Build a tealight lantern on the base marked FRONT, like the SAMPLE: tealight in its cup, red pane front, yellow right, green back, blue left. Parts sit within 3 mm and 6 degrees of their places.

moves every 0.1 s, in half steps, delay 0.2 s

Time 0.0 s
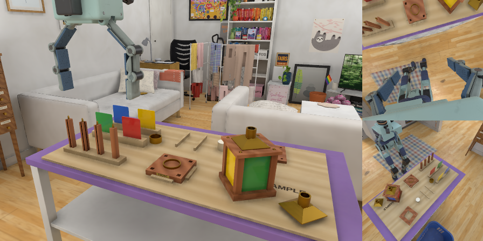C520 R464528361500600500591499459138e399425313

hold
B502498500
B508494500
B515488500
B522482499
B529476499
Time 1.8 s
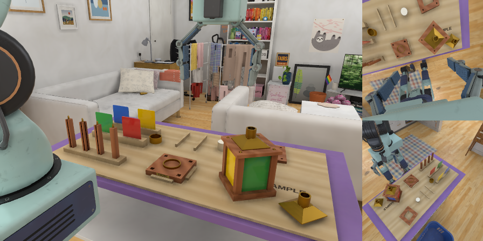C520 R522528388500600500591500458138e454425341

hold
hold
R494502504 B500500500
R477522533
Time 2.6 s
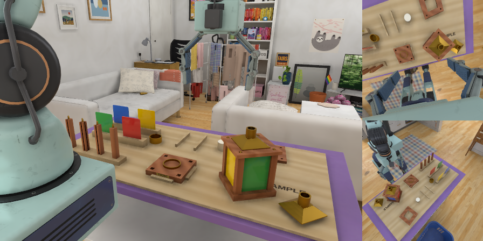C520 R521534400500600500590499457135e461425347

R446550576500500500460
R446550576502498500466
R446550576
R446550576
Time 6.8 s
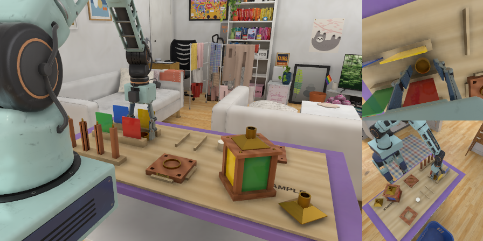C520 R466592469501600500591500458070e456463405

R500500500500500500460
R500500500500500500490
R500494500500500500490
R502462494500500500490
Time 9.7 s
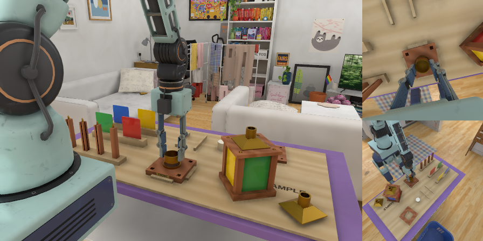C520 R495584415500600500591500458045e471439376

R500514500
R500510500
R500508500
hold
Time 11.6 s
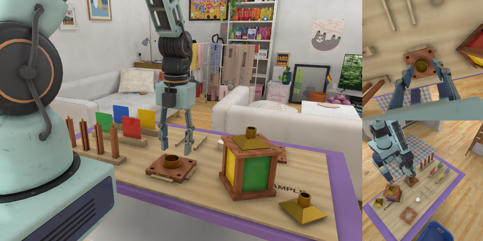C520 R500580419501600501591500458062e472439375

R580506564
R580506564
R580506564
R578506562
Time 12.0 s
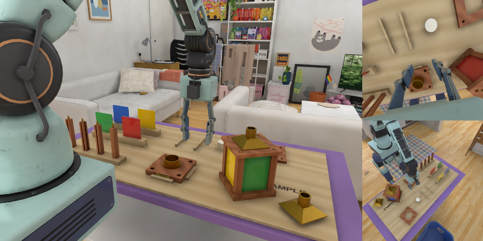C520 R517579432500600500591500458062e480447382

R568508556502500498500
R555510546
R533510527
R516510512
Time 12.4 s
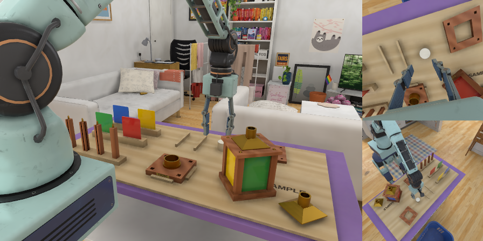C520 R533580445500600499591500458062e489460389

R504506504
hold
hold
R500520498
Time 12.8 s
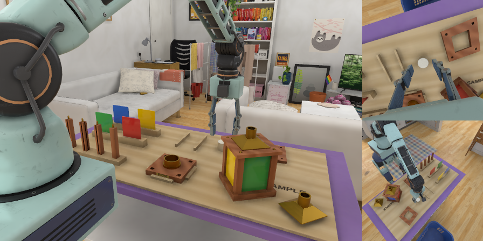C520 R538582449500600500591500458062e492465391

R502536498
R502534498498500500500
R500518500
R498508500
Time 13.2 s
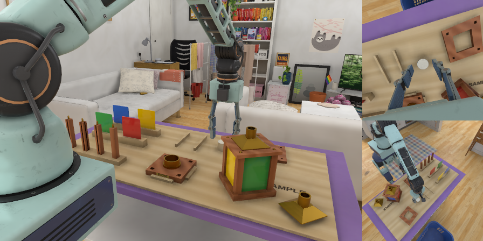C520 R538586448501600500591499458062e493467392

hold
hold
R500500500500500500473
hold
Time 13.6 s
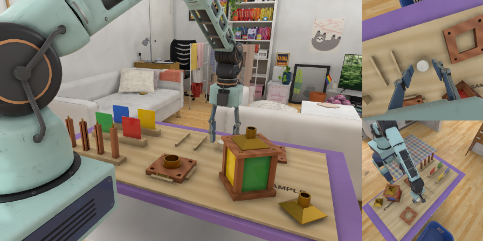C520 R538589448501600499591499458062e493468393

hold
hold
hold
hold
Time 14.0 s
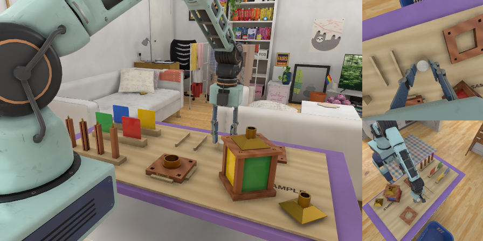C520 R538589448501600499591499458038e493468393

R498496498
R484478488500492500500
R469460475500482500500
R449458460500474500500
R436470448500466500500
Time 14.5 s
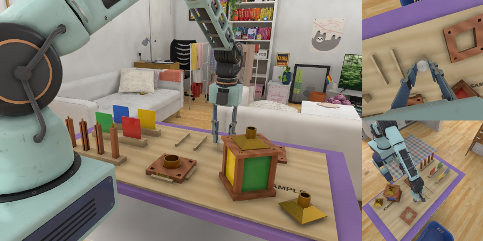C520 R537587447501600499592499460037e492466392

R428478442500462500500
R428478442500462500500
R426480442498460502500
R426482442498460502500
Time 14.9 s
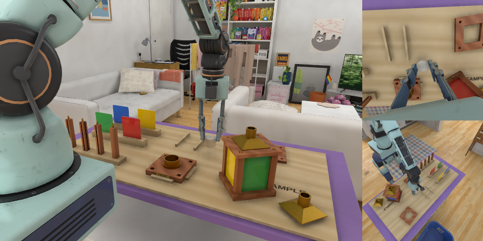C520 R524580437501600500599499483037e486452383

R428488442498462502500
R428492442498462502500
R436498448500466502500
R447504458500472500500
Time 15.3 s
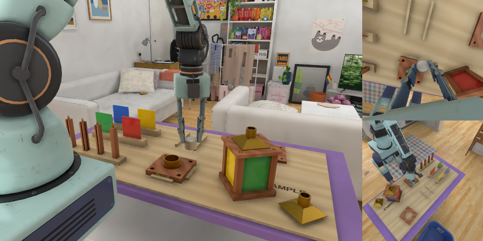C520 R507576425501600500599499513037e478441374

R465508473498482500500
R482510487498492502500
R494506496
R500502498
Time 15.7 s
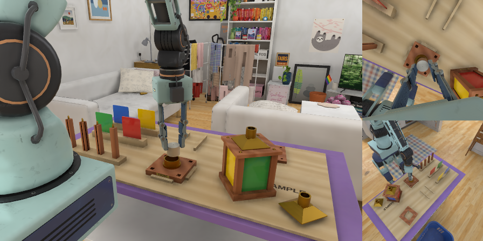C520 R496577416501600501594498534037e474436368

hold
hold
R502510500
R502520500
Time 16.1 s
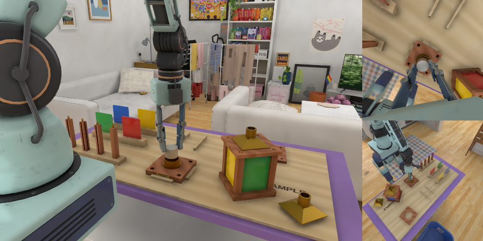C520 R495578415500600500594499534037e474436368

R500524500
R500524500
R500520500
R500514500
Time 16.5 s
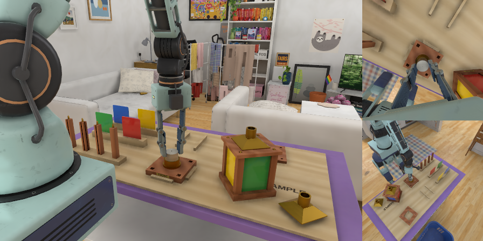C520 R495581415500600500594500534037e476438371

R500506500
R500502500
hold
hold
R500502500500500500517
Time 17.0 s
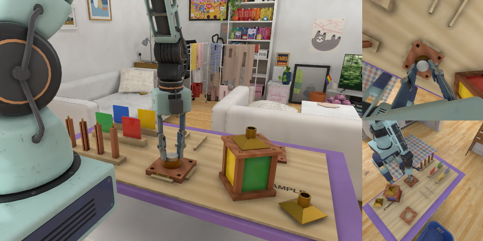C520 R495584415500600500594500534037e477440373

hold
hold
hold
hold
hold
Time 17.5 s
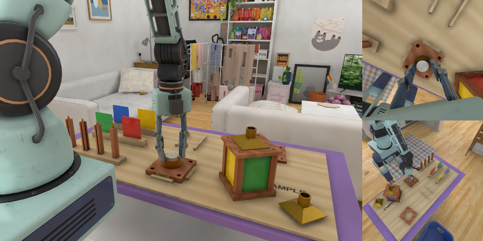C520 R495584415500600500594500534054e477440373

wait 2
R498458502500498500500
R492420504500496500486
R476416503500488500500
R460432509500478500500
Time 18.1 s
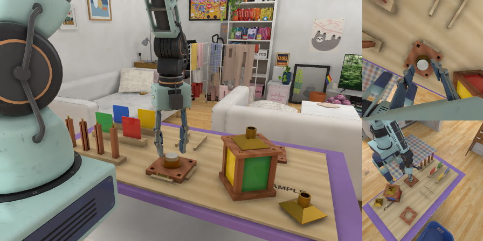C520 R495578416501600500594499535054e476438371

R444454514500470500500
R431472518498464500500
R425482518498462500500
R425484520500460500500
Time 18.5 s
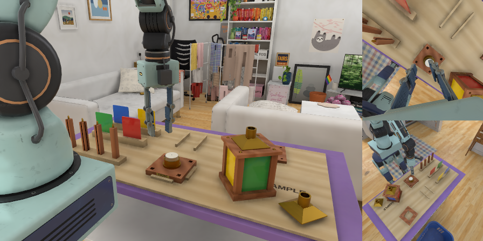C520 R485565418501600501586499551040e467431362

R427482518500460502500
R429482518500462502500
R427484520500462502500
R427486518500462500500
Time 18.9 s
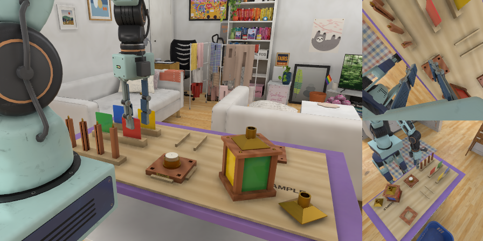C520 R469561422501600500567499574040e462429361

R435490516500466500500
R448496514500472502500
R468504509500482502500
R484508506500492500500
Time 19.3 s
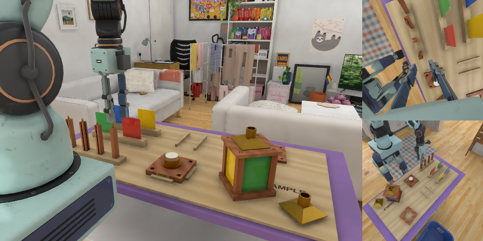C520 R454559426501600500545499590040e458429362

R494504502500498500500
hold
hold
R502528500500502500500
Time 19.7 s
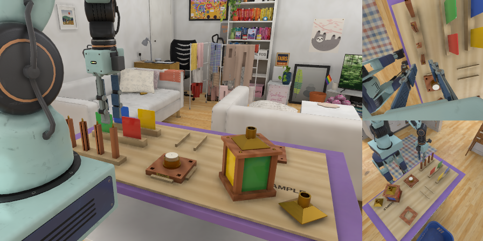C520 R451560427501600500539499592040e458430364

R502554502500504500500
R502558502500504502500
R502546502500504500500
R500530500
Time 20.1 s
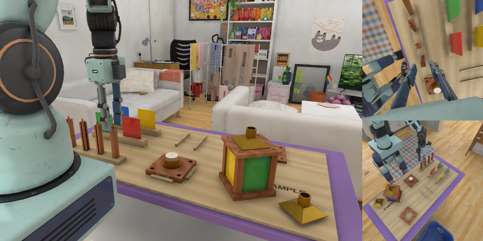C520 R451567428501600500541500591040e459432368

R498514500
R500506500
hold
R500500500
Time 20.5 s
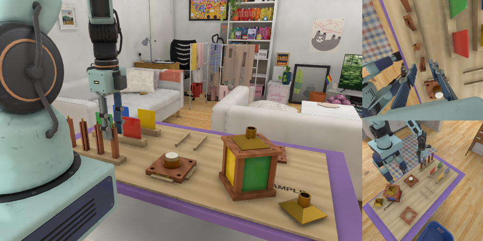C520 R451573428501600500542500591040e460435373

R500498500500500500460
hold
R500500500
hold
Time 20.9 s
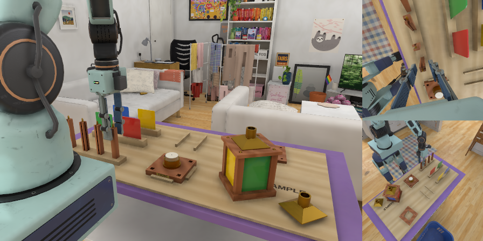C520 R451573428501600500542500591036e460435374

hold
hold
R500496500
R502470498
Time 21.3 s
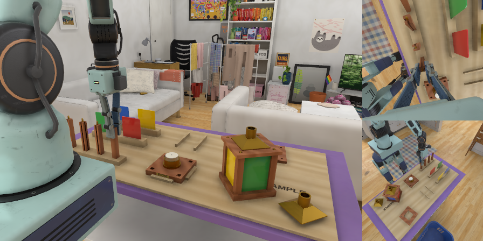C520 R451573428501600500542500591015e460435373

R506444496
R520438489
R539448481
R563464470
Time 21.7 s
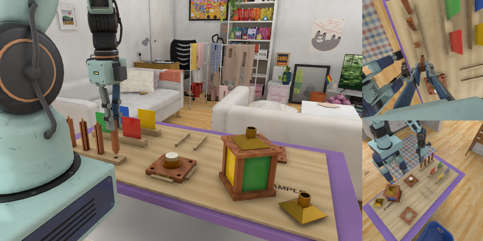C520 R452565427501600500542499591015e460432368

R581480458
R591488453500500500500
R591492453
R593494453
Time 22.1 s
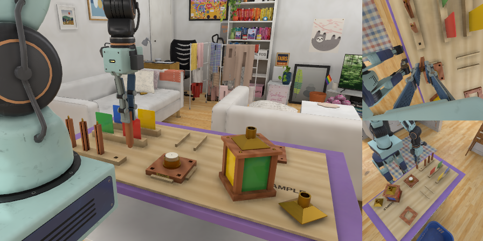C520 R467558419500600500542500591015e460428357

R594496451
R587508455
R579522458
R565540468
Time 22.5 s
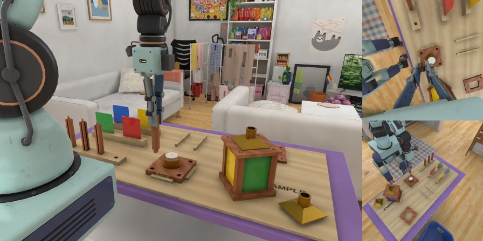C520 R487557408500600500542500591015e462426350

R547548477
R526538487
R510524494
R502510498
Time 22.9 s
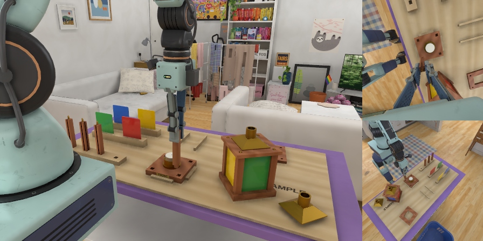C520 R500566402500600500542500591015e470429352

hold
hold
R500500500
R500502500
R500508500
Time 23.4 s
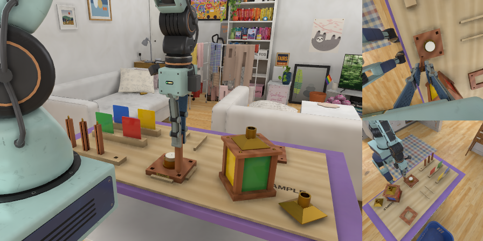C520 R500567401501600500542500591015e472430353

R500516500
R500520500
R498518500
R500514498
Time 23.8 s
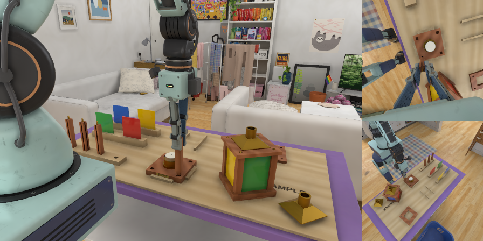C520 R500570401501600500542500591015e473430354

R500510500
R500506500
hold
hold
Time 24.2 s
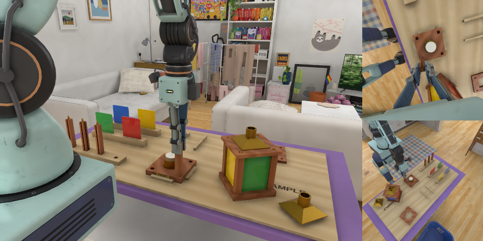C520 R500572401501600500542500591015e475431356

R500502500500500500521
hold
hold
hold
hold
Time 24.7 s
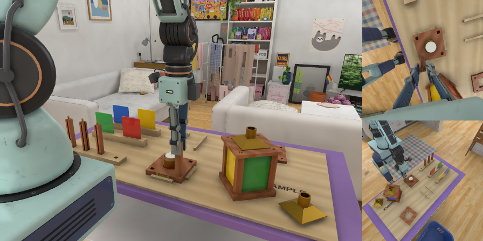C520 R500573401501600500542500591027e475432356

R500500500
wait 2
R498470500
R492440504
R476434511
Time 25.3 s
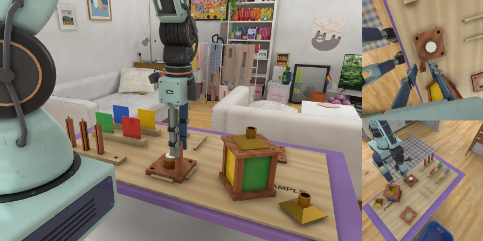C520 R500572401501600500542500591036e475432356

R457450523500500500504
R435470534
R419486540
R411494543
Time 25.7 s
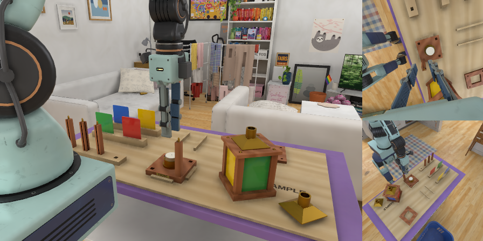C520 R493560405501600500542499591040e466427350

R411498545
R409500547
R409500547
R409498545500498502500
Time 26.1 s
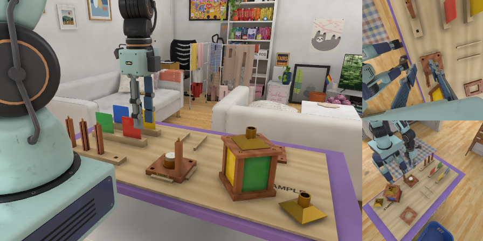C520 R474558415502600500542499591040e461427353

R409498545
R411500545
R411502545
R423504538
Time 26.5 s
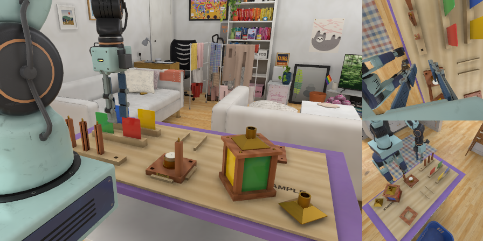C520 R454558425501600500541500591040e458428360

R439506530
R463508521
R484508510
hold
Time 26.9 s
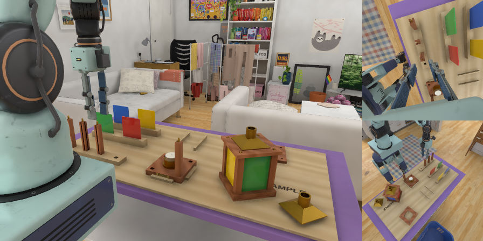C520 R439559433501600500541500591040e455431369

R500502500
hold
hold
R500528500
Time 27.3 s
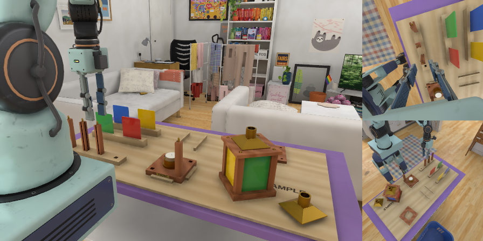C520 R438560434501600500541499591040e455432370

R500554500
R500558502500502500500
R500544500
R500528498
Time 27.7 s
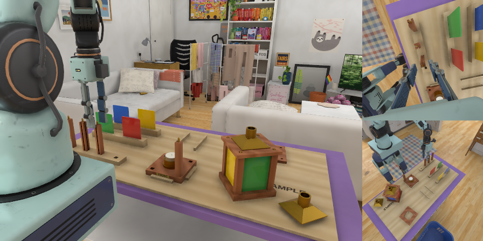C520 R438567434501600500541500591040e455434374

R500516500
hold
hold
R500500500500500500460
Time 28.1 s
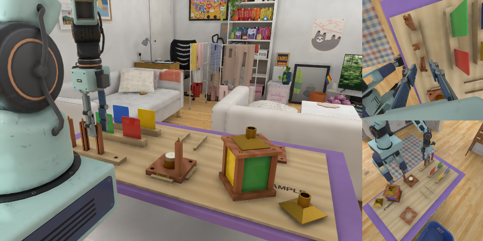C520 R438573434501600500542499591040e456437379

hold
R500500500
hold
hold
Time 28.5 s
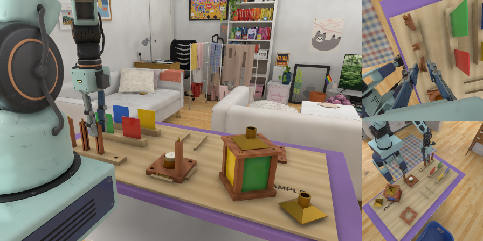C520 R438573434501600500542499591023e456437379

hold
R500494500
R502468500
R506442498
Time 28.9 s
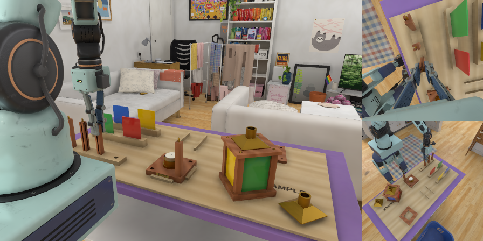C520 R438573434501600500542499591015e456437379

R526436495
R550446492
R576466488
R597484483
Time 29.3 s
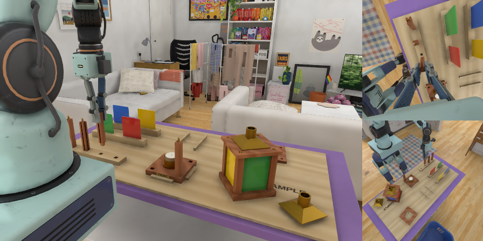C520 R442561433501600501542499591015e456433372

R607494481
R609496481
R609496481
R609496481
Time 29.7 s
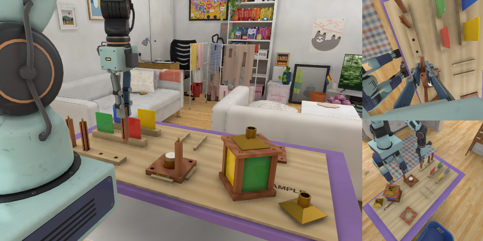C520 R463558429500600500542500591015e461430364

R609496481
R609498481
R605506483
R597518483
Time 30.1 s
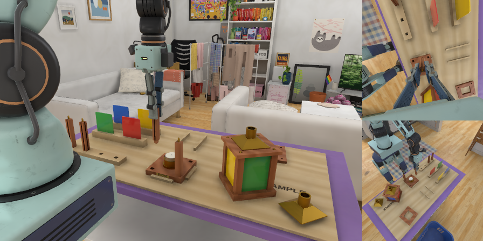C520 R487557425500600500542500591015e468430360

R580536486
R558548490
R534542495
R514526496
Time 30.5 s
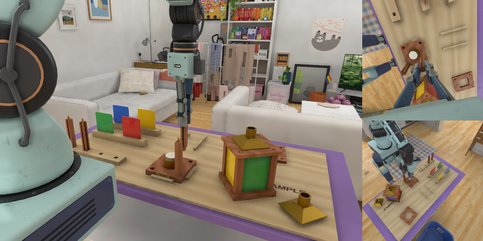C520 R504561421500600500542500591015e477434361

R504510498
R500504500500498500500
hold
hold
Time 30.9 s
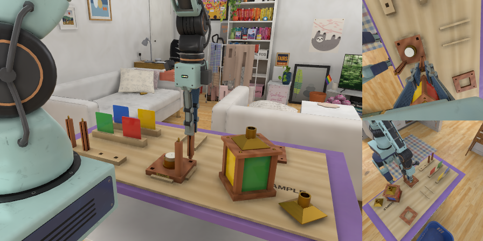C520 R509567420501600500542500591015e482437363

R498508500
R500516500500502500500
R502520500
R502520498
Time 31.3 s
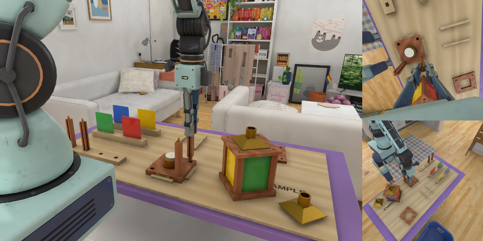C520 R509568420501600500541500591015e482437364

R500516498
R500510500
hold
hold
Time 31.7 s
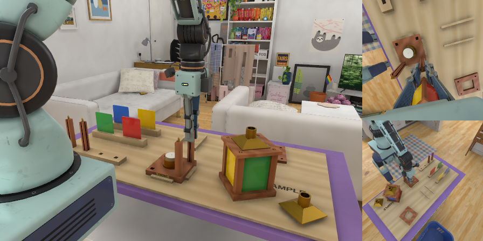C520 R509573420501600500542500591015e484439365

R500504500500500500521
hold
hold
hold
hold
